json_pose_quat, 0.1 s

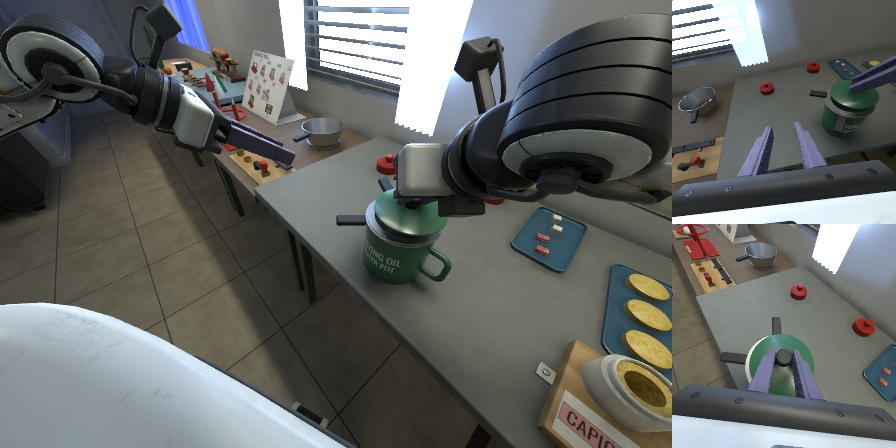R 473 35 181, 62 27 -73, 40 -92 0, 29. L 460 284 217, 69 -41 -60, -51 -86 0, 39. Base. Camera 145 33 412, 65 29 -70, 40 -91 0
{"right": {"position": [0.473, 0.035, 0.181], "rotation": [0.073, -0.912, -0.190, -0.357], "gripper": 0.029}, "left": {"position": [0.460, 0.284, 0.217], "rotation": [0.117, 0.863, -0.236, 0.430], "gripper": 0.039}, "base": [0.000, 0.000, 0.000]}

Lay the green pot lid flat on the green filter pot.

{"right": {"position": [0.473, 0.041, 0.169], "rotation": [0.075, -0.911, -0.190, -0.358], "gripper": 0.001}, "left": {"rotation": [0.118, 0.863, -0.237, 0.430]}}
